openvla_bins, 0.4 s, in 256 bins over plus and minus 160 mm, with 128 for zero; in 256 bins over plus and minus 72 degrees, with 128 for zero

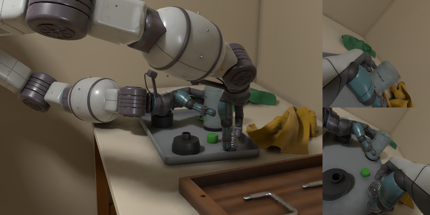R 186 81 1330, 1 96 29, 27 -28 92, 70, tips 21 13 153, 30 103 155, 6 103 155. L 158 -3 1497, 94 29 -17, -25 27 -93, 96, tips 22 0 153, 30 -116 155, 6 -116 154. Camera 498, 0 -96 -29

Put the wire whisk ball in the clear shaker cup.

128 128 128 128 128 128 127 128 134 128 128 123 128 128 123 128 128 128 128 128 128 128 179 128 121 128 128 132 127 128 133 128
